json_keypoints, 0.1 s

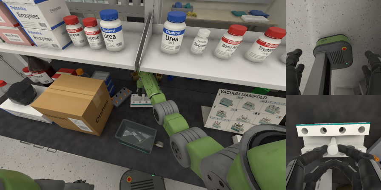R 643 -88 1022, 1 0 -100, 11 99 0, 15, tips 18 -16 146, 18 15 146, -18 5 145, -18 -5 145. L 98 437 694, -7 -28 -96, 97 -26 0, 126, tips 18 74 147, 18 -74 147, -18 -74 147, -18 74 147. Base. Head -8 51. Camera 110 -8 1683, 61 -9 -78, -14 -99 0
{"right": {"points": [642.7, -88.1, 1142.4, 641.6, -105.2, 1022.3, 645.4, -70.7, 1022.4], "thumb": [18.4, -16.1, 145.5], "index": [18.4, 14.6, 145.8], "middle": [-18.4, 4.6, 144.7], "ring": [-18.4, -4.6, 144.7]}, "left": {"points": [107.3, 470.7, 808.3, 168.9, 417.7, 693.7, 27.8, 455.4, 693.5], "thumb": [18.4, 74.0, 146.6], "index": [18.4, -74.1, 146.5], "middle": [-18.4, -74.1, 146.5], "ring": [-18.4, 74.0, 146.6]}, "base": [0.0, 0.0, 0.000], "head": [-0.141, 0.898]}

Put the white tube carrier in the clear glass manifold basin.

{"right": {"points": [622.5, -126.1, 1156.5, 622.0, -136.1, 1036.5, 624.4, -116.2, 1036.5], "thumb": [18.4, 14.4, 127.8], "index": [18.4, -28.5, 116.9], "middle": [-18.4, -33.6, 114.5], "ring": [-18.4, 33.6, 114.5]}, "left": {"points": [106.8, 470.4, 808.4, 168.6, 417.5, 693.8, 27.4, 455.3, 693.5], "ring": [-18.4, 74.1, 146.5]}, "base": [0.1, 0.1, 0.000]}
